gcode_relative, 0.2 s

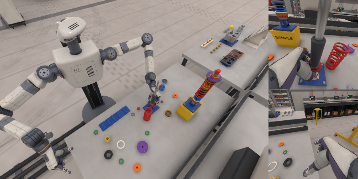R 595 -272 195, 20 57 -80, 94 -34 0, 72, tips 15 -12 123, 15 106 124, 6 43 74, -10 40 66, -21 39 60. L 478 395 84, 32 -56 -77, -87 -49 0, 33, tips 16 -14 125, 15 -80 125, 6 -44 63, -10 -42 57, -22 -41 51. Base. Camera 852 -33 987, -51 32 -80, 51 86 3

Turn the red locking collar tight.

T1 G91 G1 X0.0 Y0.0 Z0.0 A0.0 B0.0 C0.0 S71.9
T2 G91 G1 X-0.2 Y0.5 Z0.0 A0.0 B0.0 C-2.3 S18.2
